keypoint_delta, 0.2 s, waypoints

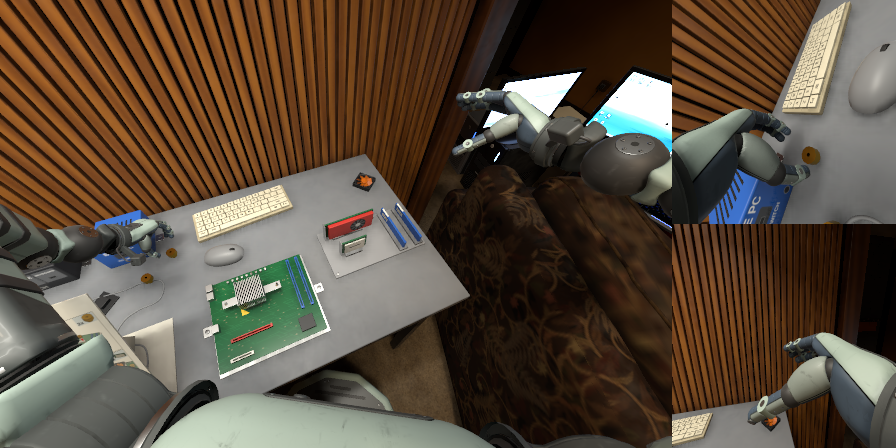R 205 253 381, -79 50 35, 19 -34 92, 81, tips 13 -10 103, 18 89 104, 3 90 105, -11 90 102. L -455 591 355, 1 100 4, -12 4 -99, 47, tips 13 -10 105, 20 -69 105, 5 -69 105, -8 -34 56. Base. Head 7 54. Camera 651, 0 81 58, 100 0 0

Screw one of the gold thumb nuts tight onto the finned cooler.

R500500500500500500500500500 L500509500502499510500500489t500494500i500505500m500505500r500500500 B500500500
